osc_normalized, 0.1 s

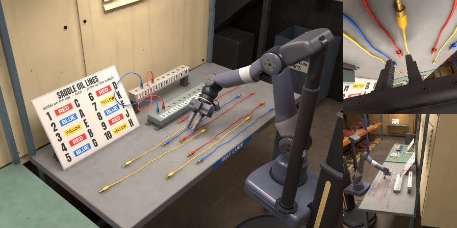R 429 256 909, -14 69 -71, -98 -19 1, 24. Base. Camera -729 1205 1937, 68 -49 -54, -59 -81 0

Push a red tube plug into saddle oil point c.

[-0.007, 0.065, -0.043, 0.000, 0.000, 0.000, 0.68, 0.000, 0.000, 0.000]
